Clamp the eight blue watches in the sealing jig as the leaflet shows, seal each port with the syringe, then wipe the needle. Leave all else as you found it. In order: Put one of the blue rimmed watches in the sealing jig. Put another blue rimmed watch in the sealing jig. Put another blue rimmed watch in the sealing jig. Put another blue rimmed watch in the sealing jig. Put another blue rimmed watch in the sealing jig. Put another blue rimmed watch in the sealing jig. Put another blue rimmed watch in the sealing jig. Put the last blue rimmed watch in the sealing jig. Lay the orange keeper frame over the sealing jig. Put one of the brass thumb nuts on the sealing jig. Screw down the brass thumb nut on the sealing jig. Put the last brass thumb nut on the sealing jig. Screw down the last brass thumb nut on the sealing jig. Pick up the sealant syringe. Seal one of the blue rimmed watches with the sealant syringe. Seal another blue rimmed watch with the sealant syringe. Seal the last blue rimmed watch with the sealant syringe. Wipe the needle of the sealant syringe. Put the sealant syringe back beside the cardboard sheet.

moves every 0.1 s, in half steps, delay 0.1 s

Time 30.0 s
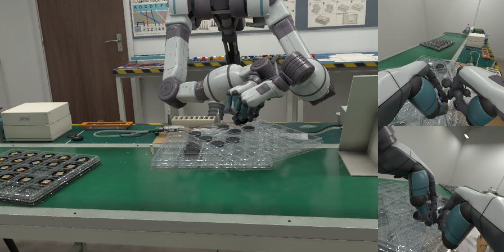C516 R534595590483589459418464456000t530554600i526560654m508554593e472584685 L538591581473585545586500551021t521471653i522414654m509446585e627583661

Lm500500496
R498498502
R495494507
R491480514e504510511 L500500500m500499498
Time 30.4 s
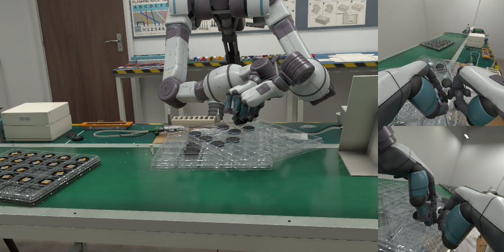C516 R534595590483589459418464456000t530554600i526560654m508554593e472584685 L538591581473585545586500551021t522471653i522414654m509445581e627583661

R486464521i499500500e511520524 L500496498
R481444524500494502500i500501500e497516523 L501486496
R471432526500484502500i500501500e466504515 L505474493
R449438521498462502500i500499500e405496524 L505456493498504500500
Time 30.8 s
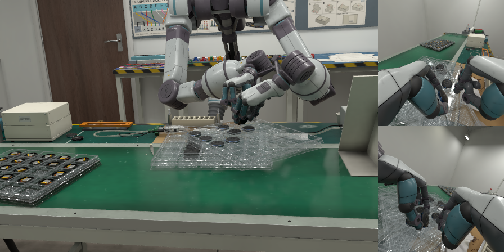C516 R531586594484590458420464453000t530554600i526560654m508554593e472587689 L538589581473585545586500551022t522471653i522414654m509444579e627583660

R432456518498438502500i500501500e358500556 L503444493498508500500
R417470515499422504500i500501500e346514603 L491444508492526500500
R413476514496412503500e359520638 L480456531485548499500
R415486516496414503500e372512643 L471472549482564500500
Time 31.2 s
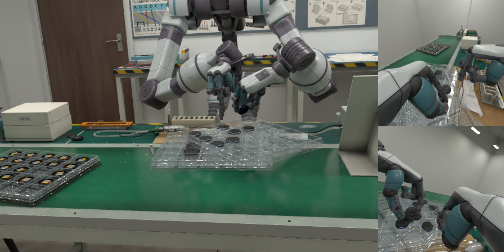C516 R518577597501590456449462423000t530555600i526560653m508554593e449587700 L538579581478587545592503540022t522471653i522414654m509444579e627579654

R420492517496418501500e379490625 L467484556480572502500e488468453
R426500515496424501500i500499500e387472605 L466490554480572502500e510450449
R428508517496430499500e394460587 L470494551482566502500e516444450
R432516518496436499500e380432564 L472494551484562501500e513446452
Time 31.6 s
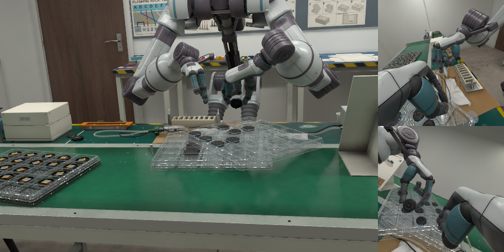C516 R503576601522590462500461408000t530555600i526560654m508554593e424586724 L532575592498593536599506491022t522471653i522414654m509444579e626572645

R436518517498442498500e371404537 L473496548486558501500e509450455
R442514514500448498500 L478496543486550503500e508450460
R447516511500452498500 L479498539489546504500e498464470
R449516511500454498500e425410501 L481498539489544504500e494466471
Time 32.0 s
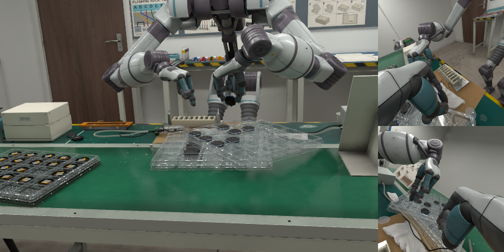C516 R491579605535589472536460416000t530555600i526560654m508554593e400569733 L528575601509597524588503453022t522471653i522414654m509444579e628561636

R449516511502456500500e457446501 L474502550489554506500e494456462
R449516511502456500500e481474496 L467506568488570513500e489450457
R461512508502464498500e492488491 L462510581488584519500e477454458
R478506504502480498500 L459514586491588524500e470460461
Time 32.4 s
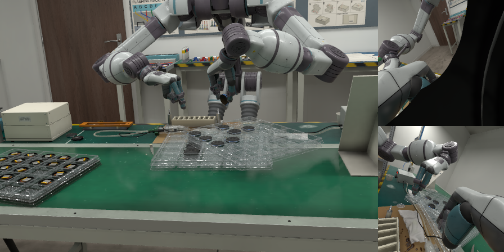C516 R481582608541590483560460431000t530555600i526560654m508554593e390557733 L522576612510599510560503420022t522471653i522414654m509444579e626553628

L461518586493588524500e463460461
L462520583493586524500e458464464
L468524570494572520500e459472472
L477532548497550513500e469492486
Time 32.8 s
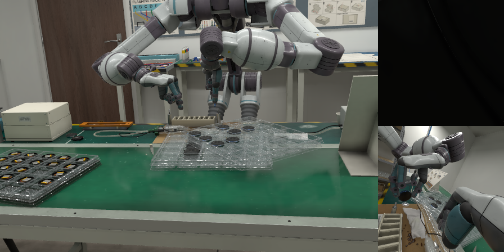C516 R480583609542589486563459434000t530555600i526560654m508554593e389556732 L514580629496600501501501400022t522471653i522414654m509444579e619545620

L489534525500528508500
L496528511
L500516502
L500508500
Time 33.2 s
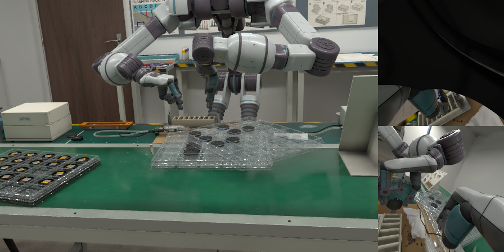C516 R480583609542589486563460434000t530555600i526560654m508554593e389556732 L511586634491600502483500401022t522471653i522414654m509444579e615545619

hold
hold
hold
L500508498502500498500
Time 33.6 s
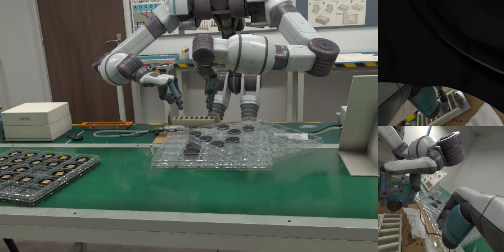C516 R480583609542589486563460434000t530555600i526560654m508554593e389556732 L511586634491600502484500401022t522471653i522414654m509444579e615545619

L501516496503500495500
L501526496503500495500
L499530496504500497500
L500532498502500498500
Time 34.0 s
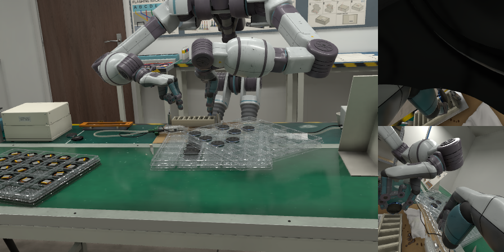C516 R480583609542589486563460434000t530555600i526560654m508554593e389556732 L511590633494600504484503401022t522471653i522414654m509444579e614546620

L500528498
L500520500
L500512500
hold
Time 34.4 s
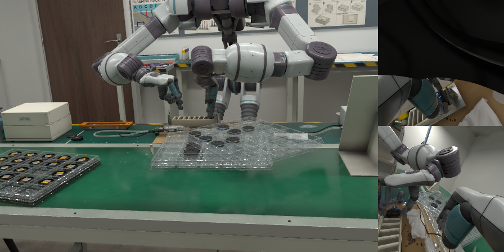C516 R480583609542589486563460434000t530555600i526560654m508554593e389556732 L511595633495600504484503401022t522471653i522414654m509444579e614549621

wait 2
L500502502
L500504502
L500506500
L500508500
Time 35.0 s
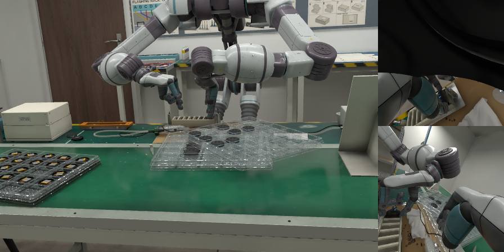C516 R480583609542589486563460434000t530555600i526560654m508554593e389556732 L511596633495600504484503401022t522471653i522414654m509444579e614549621

L500508500
L498508500
L498506500
L500500500
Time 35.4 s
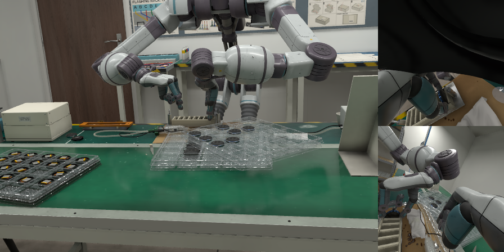C516 R480583609542589486563460434000t530555600i526560654m508554593e389556732 L511597633495600504484503401021t522471653i522414654m509444579e614549621

hold
hold
hold
hold
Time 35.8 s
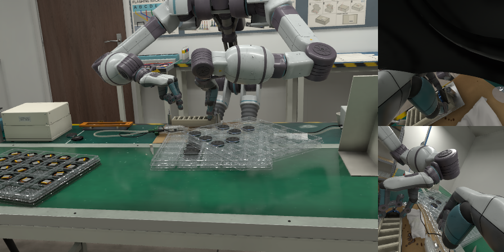C516 R480583609542589486563460434000t530555600i526560654m508554593e389556732 L511597633495600504484503401021t522471653i522414654m509444579e614549621

hold
Lt500490498
Lt500496499i501504499
Lt500501500i500499500
hold
Lt500501500
Lt500501500i500499500
Lt500502500i499498500
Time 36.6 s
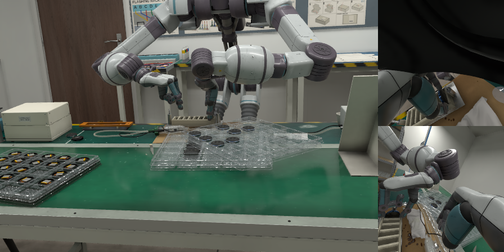C516 R480583609542589486563460434000t530555600i526560654m508554593e389556732 L511597633495600504484503401024t521472653i522412654m509444579e614549621

Lt500504500i499497500
hold
Lt501504500i500499500
Lt500501500m500501503
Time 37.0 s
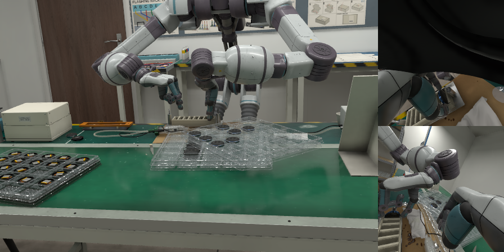C516 R480583609542589486563460434000t530555600i526560654m508554593e389556732 L511597633495600504484503401028t521475653i522409654m509444579e614549621

Li500499500m500500507
Lm500500507
Lm500500508
Lm500500507
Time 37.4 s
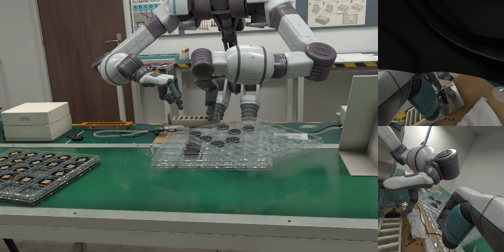C516 R480583609542589486563460434000t530555600i526560654m508554593e389556732 L511597633495600504484503401030t521477653i522408654m509445585e614549622

Lm500501506
L500494500
L500488500
L500470498500498500500
